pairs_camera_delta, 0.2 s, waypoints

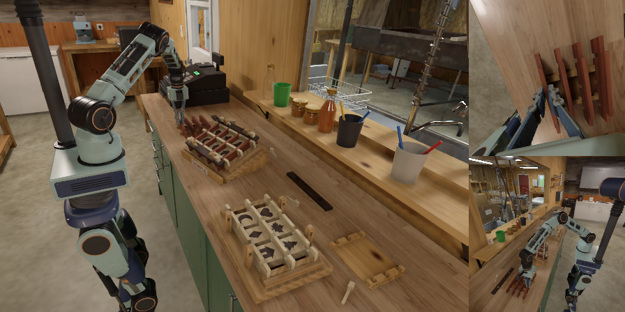R -289 -188 1539, -2 87 49, 92 -18 35, 9. Base. Camera 650, 2 -87 -49

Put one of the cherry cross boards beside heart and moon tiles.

position x=+12 y=-65 z=-48 rotation rx=-0.2 ry=+0.3 rz=+0.5 grip=-9 | base forward=+0 left=+0 turn_left=+0.0
